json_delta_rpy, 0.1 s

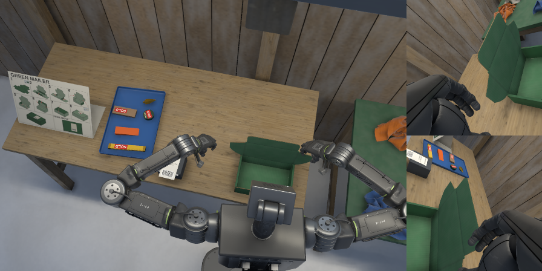R 451 -209 1153, 0 0 -100, 72 70 0, 31, tips 13 18 104, 18 61 105, 3 61 105, -10 62 102, -23 63 92. L 454 194 1155, 0 0 -100, -71 71 0, 31, tips 13 -18 104, 17 -61 105, 4 -61 105, -11 -62 102, -23 -63 91. Base. Camera -156 137 2594, 43 5 -90, 6 -100 -2

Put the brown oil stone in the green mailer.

{"right": {"position": {"x": -0.3, "y": 1.2, "z": 0.2}}, "left": {"position": {"x": 0.6, "y": 1.0, "z": -0.1}}, "base": {"forward": 9.7, "left": 23.7, "turn_left": 0.2}}
